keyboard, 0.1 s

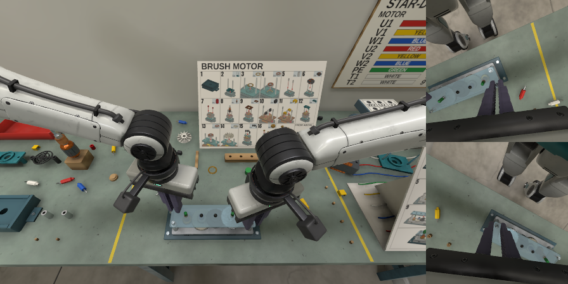R 95 458 154, 0 100 0, -94 0 -35, 18. L -97 459 192, 0 100 0, -97 0 25, 8. Base. Head 0 48. Camera 531, 0 74 67, 100 0 0

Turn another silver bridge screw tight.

R> q12 L> e12 x8
